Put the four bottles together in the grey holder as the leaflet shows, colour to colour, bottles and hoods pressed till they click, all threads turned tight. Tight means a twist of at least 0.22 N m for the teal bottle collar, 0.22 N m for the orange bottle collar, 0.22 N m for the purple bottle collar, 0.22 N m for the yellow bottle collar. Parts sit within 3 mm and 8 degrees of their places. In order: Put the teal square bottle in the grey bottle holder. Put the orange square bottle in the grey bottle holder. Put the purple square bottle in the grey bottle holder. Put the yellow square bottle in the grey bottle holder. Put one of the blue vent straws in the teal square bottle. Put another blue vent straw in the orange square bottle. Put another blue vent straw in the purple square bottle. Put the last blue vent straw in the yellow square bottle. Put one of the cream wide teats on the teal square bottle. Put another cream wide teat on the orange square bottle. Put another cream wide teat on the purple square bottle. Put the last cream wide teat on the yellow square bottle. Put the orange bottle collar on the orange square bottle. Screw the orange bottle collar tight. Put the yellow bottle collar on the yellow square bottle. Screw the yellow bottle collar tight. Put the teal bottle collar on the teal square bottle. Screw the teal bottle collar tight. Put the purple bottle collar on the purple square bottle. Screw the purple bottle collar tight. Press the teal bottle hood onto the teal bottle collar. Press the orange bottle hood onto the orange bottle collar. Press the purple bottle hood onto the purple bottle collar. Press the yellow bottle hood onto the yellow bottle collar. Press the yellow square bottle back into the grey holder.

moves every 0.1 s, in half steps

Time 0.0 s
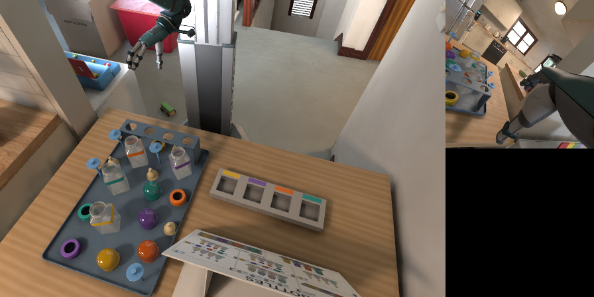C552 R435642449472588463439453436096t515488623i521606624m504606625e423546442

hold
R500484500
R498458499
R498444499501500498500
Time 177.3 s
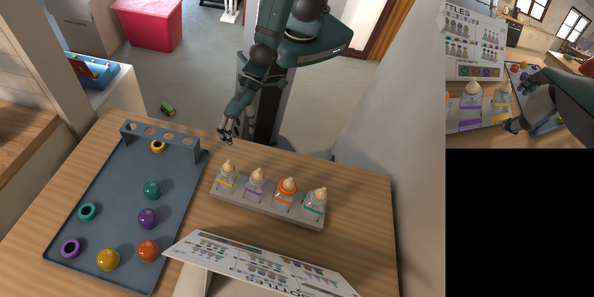C552 R512651380512593464416491447068t515505624i521588626m504588625e547525445

R433524553485532497500
R432524552485534497500
R431524550485532497500
R431524550482532497500
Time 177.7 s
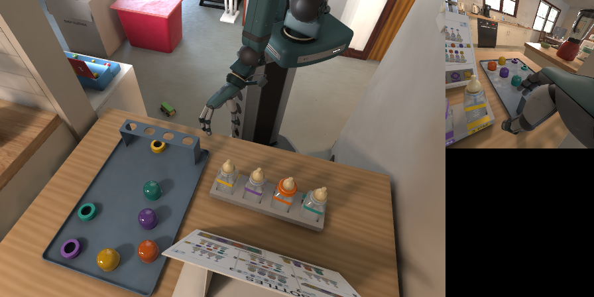C552 R498656390505587452405489470067t515505624i521588626m504588625e537530444

R427524549481532499500
R425526548481532499500
R421526547482532497500
R418528548483532500500
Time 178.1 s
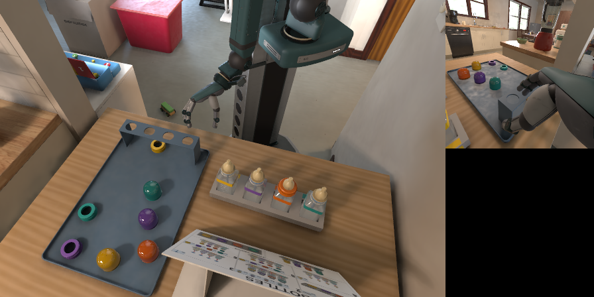C552 R482661400493580440401489496067t515505624i521588626m504588625e525537444

R414528547482530502500
R409530546482530502500
R409532546482530502500
R410536545482528502500
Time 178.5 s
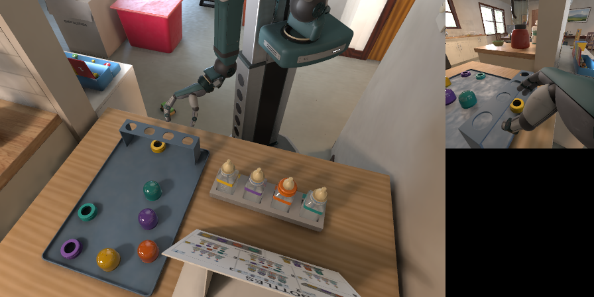C552 R462667409479571432403490520067t515506624i521588626m504588625e511548446

R418546540484524501500
R432558535489518502500
R457556523492512501500
R481546513494506501500
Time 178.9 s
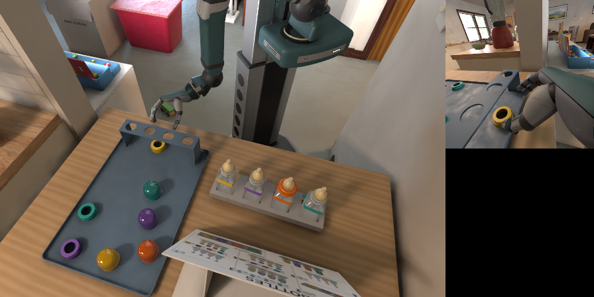C552 R448678415469564430406492534067t515506624i521588626m504588625e500562448

R493526507
hold
hold
hold
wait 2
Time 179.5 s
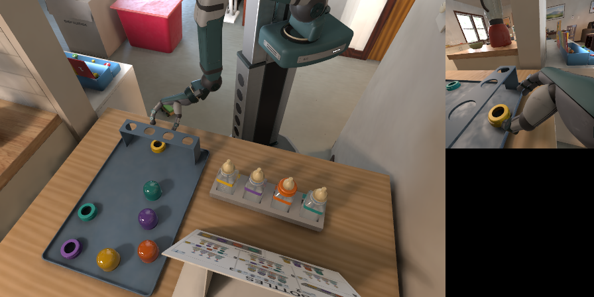C552 R447681416467563429407491535067t515506624i521588626m504588625e498565448

R494514484500498500500
R488530468500496500500
R484540457500494500500
R482540453500492500500t500506500i500496500m500495500
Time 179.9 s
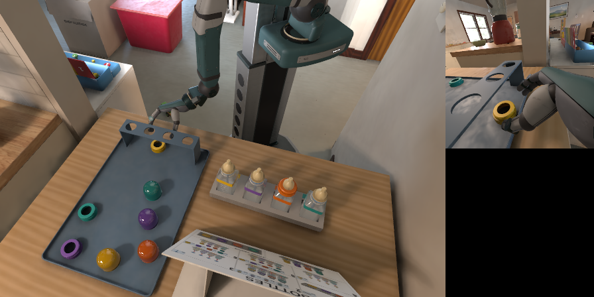C552 R445687410470563428406492532067t515506624i521588626m504588625e497571444

R484534460500494500500
R489526470500496500500m500495500
R493514485t500505500i500496500m500495500
Ri500496500m500495500
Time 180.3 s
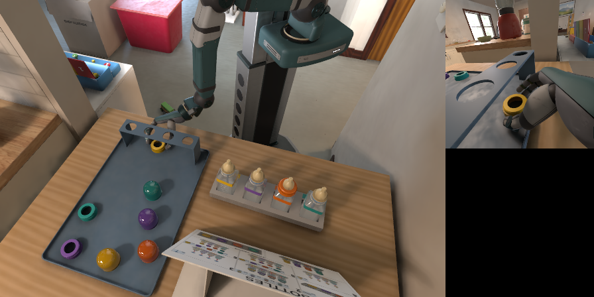C552 R442693403472563427405491529056t515512624i521584626m504582625e497578441

Rt500504500i500495500m500495500
Rt500504500i500495500m500495500
Rt500499500i500495500m500495500
Ri500495500m500500499
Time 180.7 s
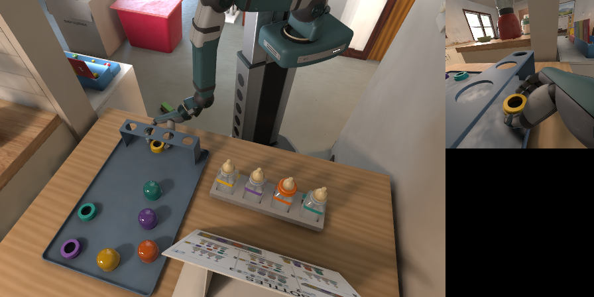C552 R442693403472563427405491529050t515514624i521578626m504579626e497578441

R501498498t500502500i500498500m500499500
R502482504t501511499i500496499m500498499
R505468513500502500500t501517498i500493498m500495499
R515476535500504500500t501517497i500491498
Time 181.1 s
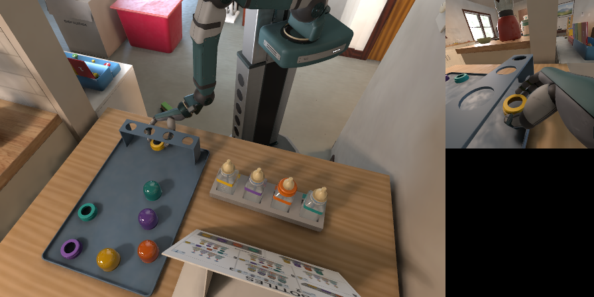C552 R443689405472563428405491530047t515516624i521576625m504579625e497574442

R522490552500508500500t501516498i499490499m500493499
R525492559500508500500i499490499
R523484555500508500500m501492499
R516460536500506500500
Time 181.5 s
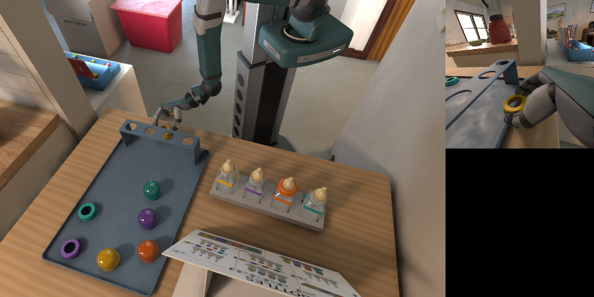C552 R448686417467563430407491536046t515516624i521575625m504578625e497570447

R507434517
R507418500
R512414486500496500500
R530428465500490500500
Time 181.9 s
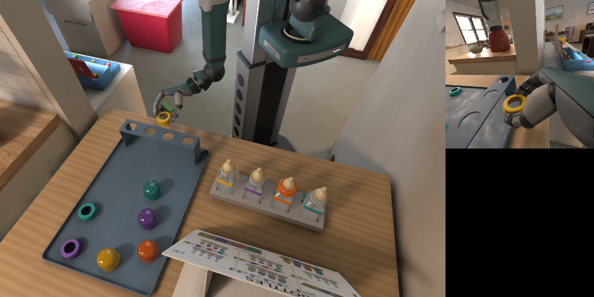C552 R450670418467563430407491536046t515516624i521575625m504578626e504554451

R549446447500486500500
R561458433500482500500
R569466426500478500500
R572470421500476500500
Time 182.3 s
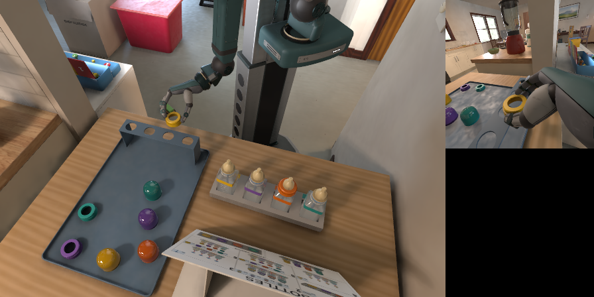C552 R463660405477563426403491523046t515516624i521575625m504578626e515544446

R573472419498476499500
R573472419498476499500
R573470419499476502500
R575470421500476500500
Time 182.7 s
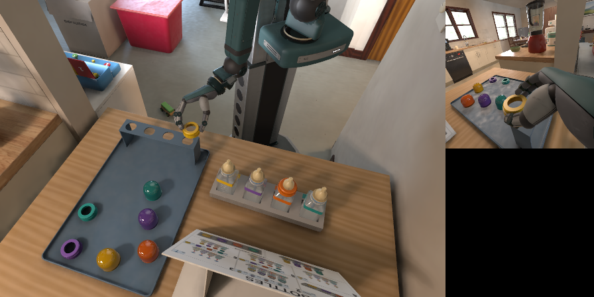C552 R479653388490563423401491505046t515516624i521575625m504578626e525539440

R575472421500476500500
R574472418498476499500
R573472419498476499500
R569476426500478500500
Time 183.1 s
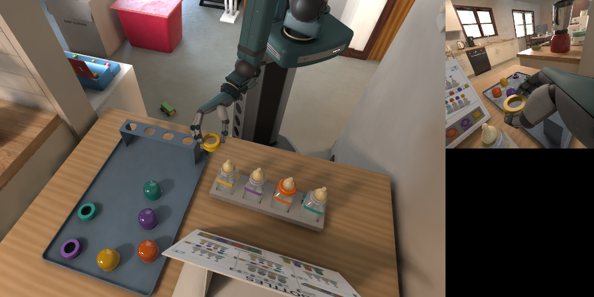C552 R495647371504563422401491488046t515516624i521575625m504578626e536534437

R562484436500480500500
R544502455500486500500
R524520476t500516497
R511518488498498499500
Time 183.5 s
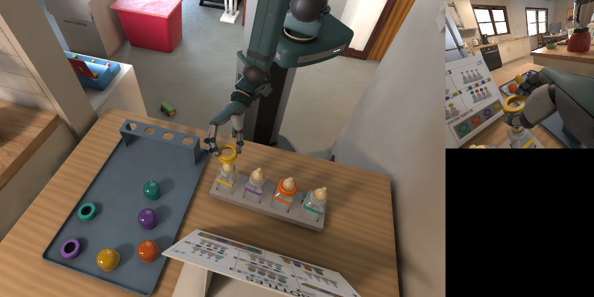C552 R504647361512563423403491478046t515516624i521575625m504578626e540535433

hold
hold
R500500500500500500500
R500504500
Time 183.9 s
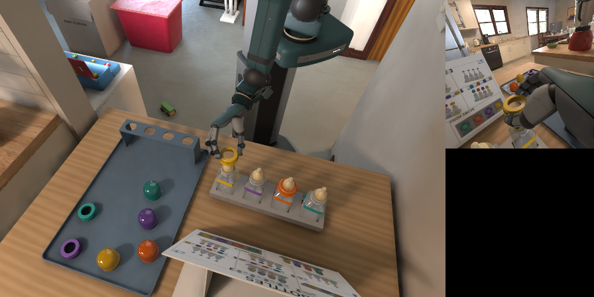C552 R505648361512563423403491477046t515516624i521575625m504578626e540536432

R500520500497500500500
R502540501496500502500
R503554500
R500560500
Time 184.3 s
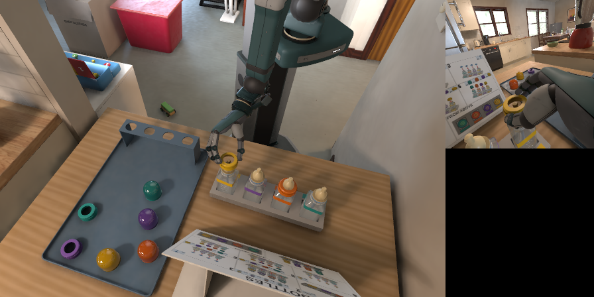C552 R505656361512562422403490477046t515516624i521575625m504578626e536543426

R500550500
R500534500
R500516500
hold
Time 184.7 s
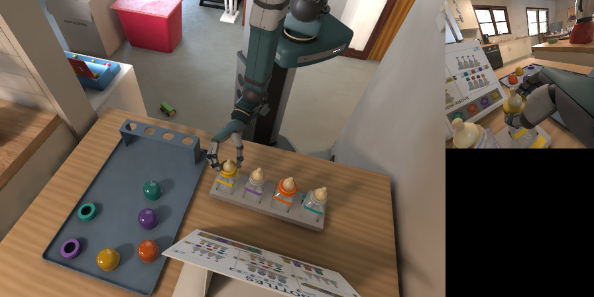C552 R505664360512561422403490477046t514516624i521575625m504578626e533550421

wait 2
Rt501508499i500495499m500496499
Rt499500500i499500500m499500500
Rt500498500i500502500m500502500
Rt500496500i500504500m500504500
Rt500495500i500508500m501506500
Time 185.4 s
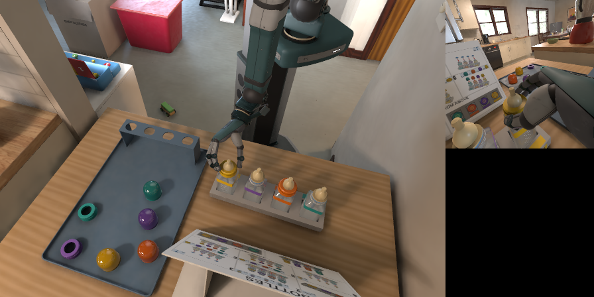C552 R505664361512561422403490477053t515513624i522579626m504581626e533550421

Ri500507500
R500500500t500498500i500504500m500501500
hold
R500498497516496499500t501500500i500499500
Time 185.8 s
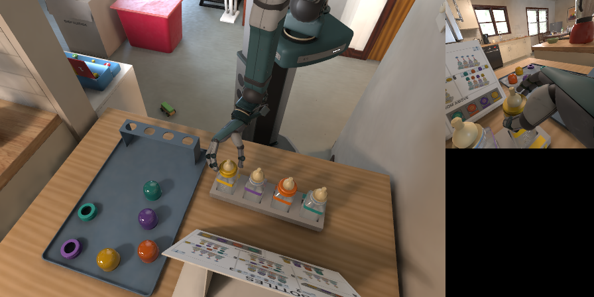C552 R505664361512563423403491477059t514510624i522584626m504584626e533550421

R497496491545488495500
R498492489565472504500
R500490490571452520500
R500494490563438532500
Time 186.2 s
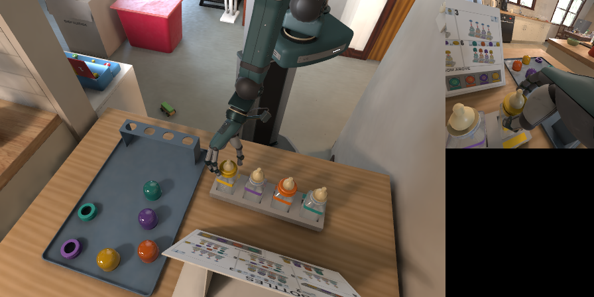C552 R505664360519591464414499450059t515510624i522583626m504584626e538539428

R502496490555430536500
R506498492546424542500
R507500493537420545500
R511502495529422549500
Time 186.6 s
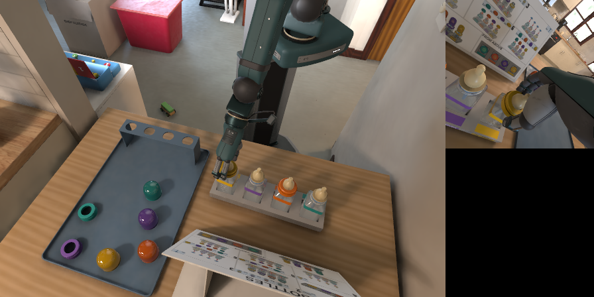C552 R505664359495600502456499410059t515510624i522583626m504584626e541538428

R511504498521422554500
R512506501512424560500
R512508504504428564500
R511508505498442562500t500503500i500499500m500499500
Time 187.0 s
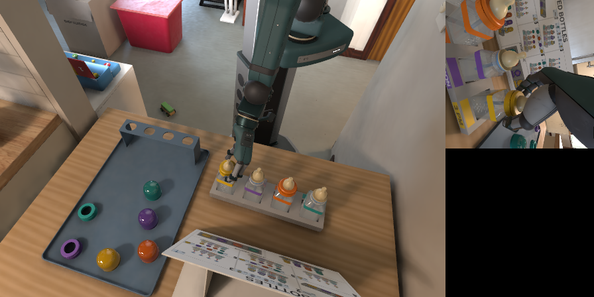C552 R506665359451587494511499401059t515510624i522583626m504584626e543538427

R508506506494458550500t500507500i499496500m500497499
R503504502497482522500t500505500i500495500m500495500
R498500499502510487500t500501500i500499500m500499500
R492498497505538455500t500503500i500498500m500499500
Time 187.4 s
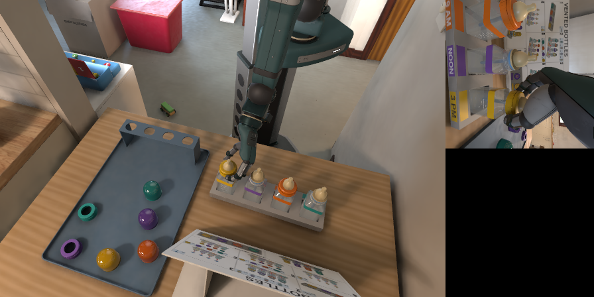C552 R506665360446584491516499401052t515514624i521581626m504581626e543540425

R489496495503562433500t500508499i500496499m500498499
R486494495494578428500t500510499i500494499m500497499
R487496498485588431500t501508499
R488496504475590438500t501510499i499492500m500495500
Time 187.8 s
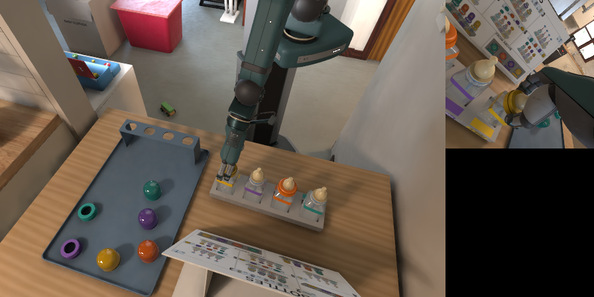C552 R505665359496600501455499410048t515516624i522579625m504580625e541539427

R490498508465590446500
R493502510454588451500i499492499
R495504514442584454500t502509499i499494499m500497500
R497506515438570464500t501505500i500497500m500498500
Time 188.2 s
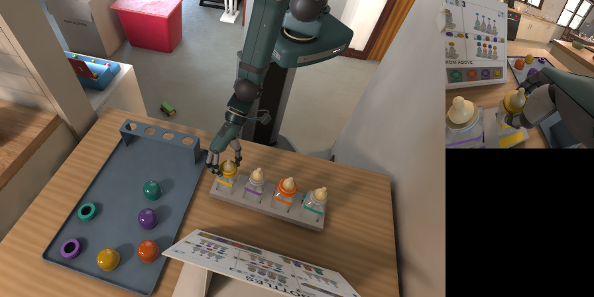C552 R505665360520589458410499456048t515516624i521579626m504579625e538540428

R499506512447548475500t499500500i500500501m501500500
R501504508464528485500t500498500i500502500m500502500
R501502506483512493500t500496500i500504500m500504500
Rm500504500
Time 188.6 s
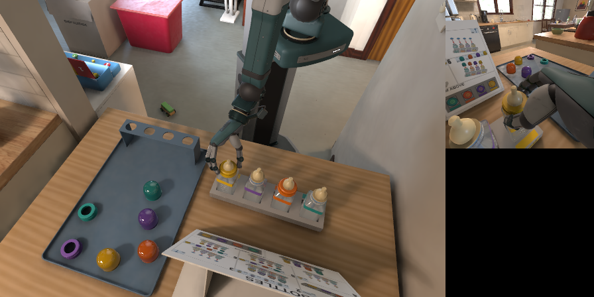C552 R505665360518575436404501473054t514513624i522583626m504582625e536544425

Rt500497500m500502500
hold
R500500497509492504500t501499500i499500499
R500496493528480512500t501499500
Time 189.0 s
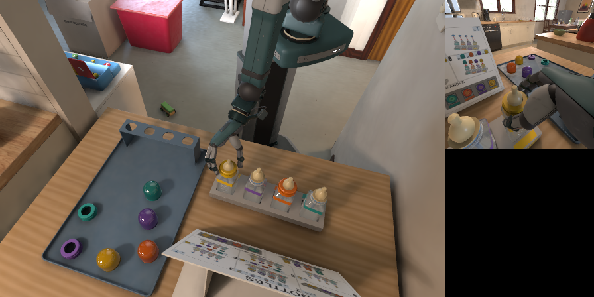C552 R505666360519579441405500469057t515511624i521583626m504583625e536543425

R500494490547460520500
R501494488560440532500
R504492488561422542500
R506494487552414548500
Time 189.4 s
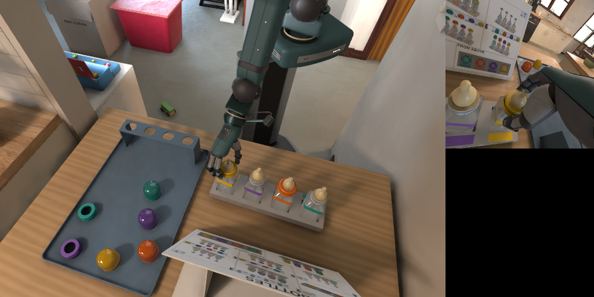C552 R505665360511599488432499427058t515511624i521584625m504583625e539539428

R509496491541412553500
R512500496530410558500
R514502500520412565500
R515506503510416573500
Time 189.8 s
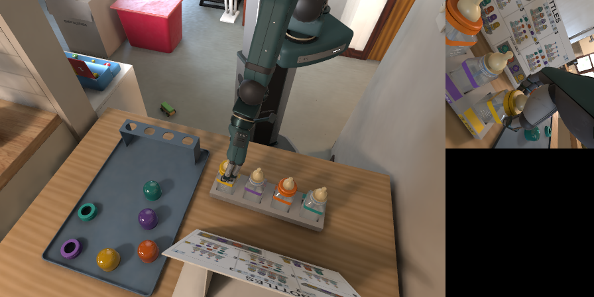C552 R506665360466594501494499400058t515511624i521584625m504583625e542538427

R512506504501430569500t500502500i500498500m500499500
R509506504494450557500t500507500i500495500m500498500
Rt500505500i500495500m500495500
R497500500502508490500t500502500i500498500m500498500
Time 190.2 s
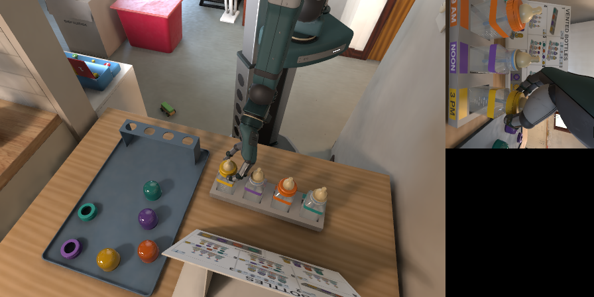C552 R506666360440579486522500402051t515515625i521580625m504580625e543540424

R491498496505538455500t500505500i500496500m500498500
R489496495503564433500t501509499i500494500m500498500
R488494496494578428500t501509499
R488496499485586431500t502510498i500492499m500495499
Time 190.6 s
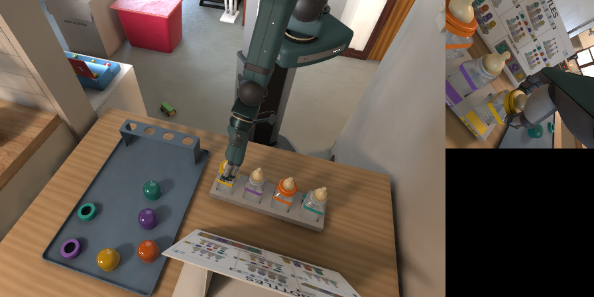C552 R506666359483598504472499404049t514516624i521580626m504580625e542539427

R489498502475590438500i500491499
R490500508466590444500t502509499
R492502511452588450500i499493499
R495504514440584456500t502508499
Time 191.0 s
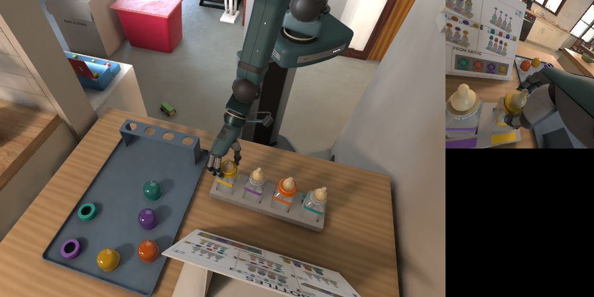C552 R505666360518594472417499444048t515516624i521579625m504579625e539539428

R498504513439570462500t500504500i500497500m500498500
R499506512447548475500t499500500i501500500m500500501
R500502507t500498500i500502500m500502500
R500498500511492505500t500496500i500504500m500504500
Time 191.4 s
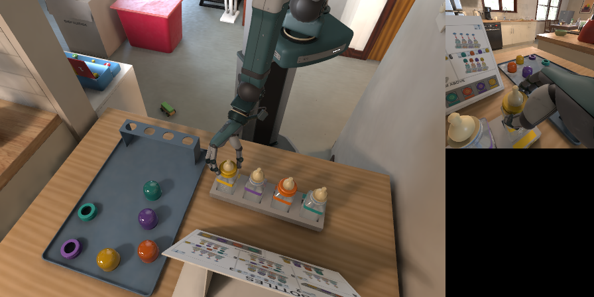C552 R505666360519579442405500468052t515514624i522581626m504581625e536543425

R500494493542464520500
R504492488559440531500m500502500
R505492486561422542500
R505496489552414548500
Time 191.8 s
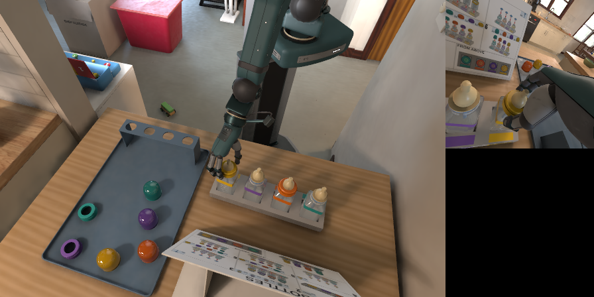C552 R505665359511599488432499427057t515511624i522583626m504583625e539539428

R509498491541410553500i499500500
R512500496530410558500
R513502499520412565500
R513504502510416573500
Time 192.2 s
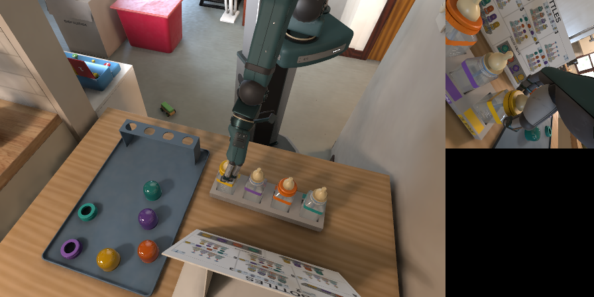C552 R506665359466594501493499400057t515511624i521583626m504583625e542539427

R514506505501430569500t501503500i500499500m500499500
R511506505496450558500t501507500i500496500m500498500
R504504505495478528500t500504500i500495500m500495500
R497500500501510488500t500501500i500499500m500499500
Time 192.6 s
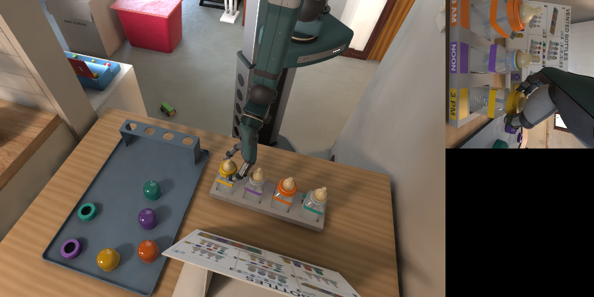C552 R506666360440579486522500402051t515515624i521581626m504581625e543540424

R491498496505538455500t500504500i500498500m500499500
R489496495503562433500t501508499i500495499m500498499
R488494496494578428500t501510499i500494499
R487494498485586431500
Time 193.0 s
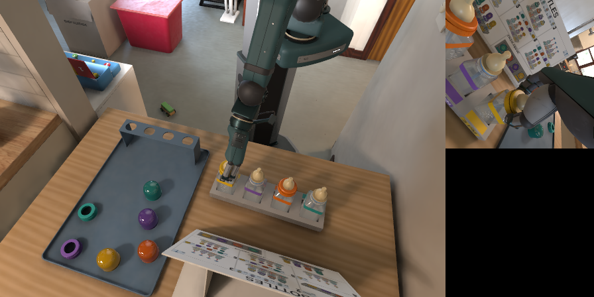C552 R505666360483598504472499404049t515516624i521580625m504580625e542539427

R489496502475590438500t501510499i500492500m500496500
R491498506466590444500
R493500510454588451500i499492499
R494504513440584456500t503510499i499493499
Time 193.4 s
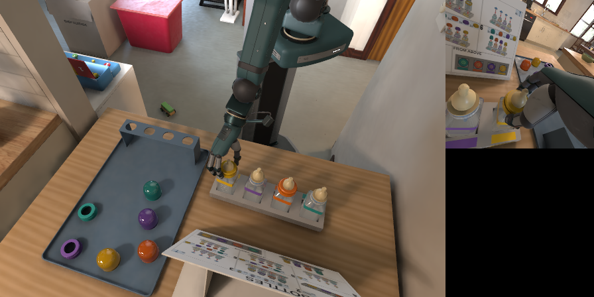C552 R505666360518594472418499443048t514516624i521579626m504579625e539539428

R498506513438568464500t501505500i500497500m500498500
R499504512447548475500t499500500i501500500m500501500
R499504509464528485500t500498500i500502500m500503500
R499502504483512493500t500496500i500504500m500504500
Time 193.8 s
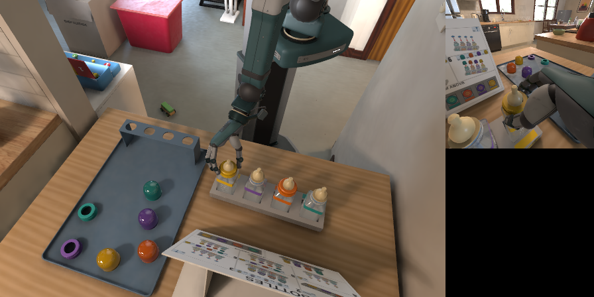C552 R505666360518575437404500472052t513514625i522581626m504581625e536544425

Ri500504500m500504500
Ri500502500m500501500
Rt501498500
R501500498509492504500
R501498496528480509500
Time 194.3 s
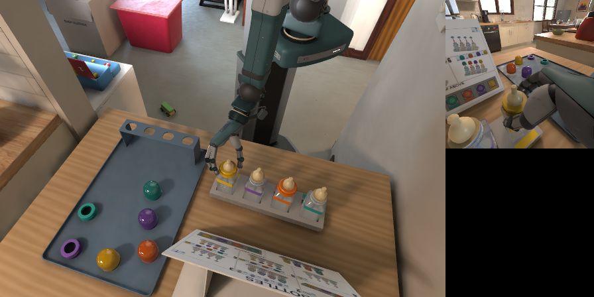C552 R505666360519577438404500471058t514511625i522584626m504583625e536544425

R500494490547462520500t501499500
R502492487560438532500
R504492488561422542500
R505496489552414548500
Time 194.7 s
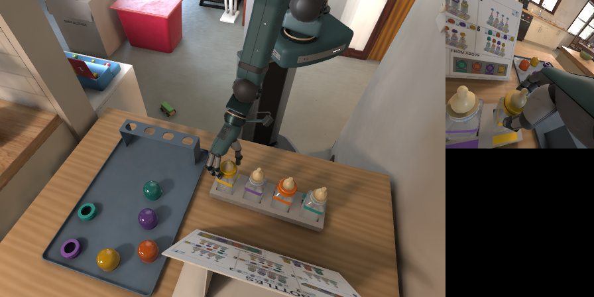C552 R505666360514597482426499433058t515510625i522584626m504583625e539539428

R509498491541410553500
R512500496530410558500
R513500499519412564500
R513504502508416572500
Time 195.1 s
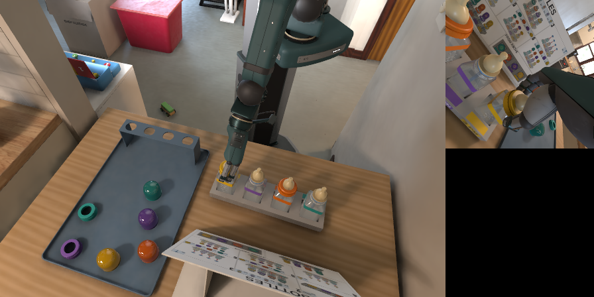C552 R506665359472596503485499401059t515510625i522584626m504583625e542539427

R514506505501430569500t500502500m501499500
R511506505496450558500t500506500i499497500m501498500
Rt500505500i499496500m500495500
R497502500502510490500t500504500i500496500
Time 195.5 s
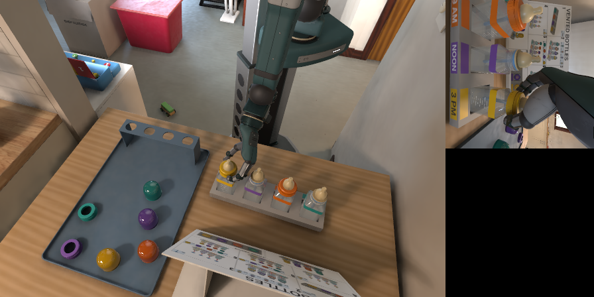C552 R506666360439578485524500403052t515514625i521582626m504581625e543541424

R491498496505538455500t500500499i500500499m500499500
R489496495503564433500t501504500i500498500m500499500
R488494496494580428500t501508499i500495499m500498499
R487494498485588431500t501510499i500494499m500497499
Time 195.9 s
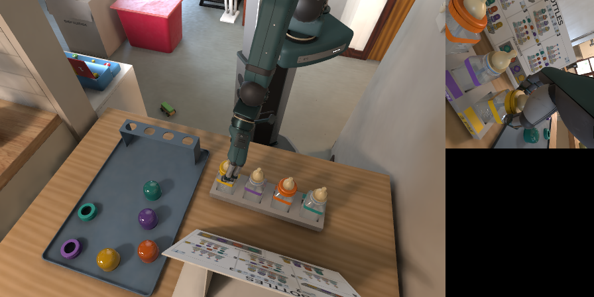C552 R506666359477597504480499402050t515516624i521580625m504580625e542539427

R489498502475590438500
R490498508465590446500t501510499i499493500m500495500
R493500510452588450500
R495504514442584454500
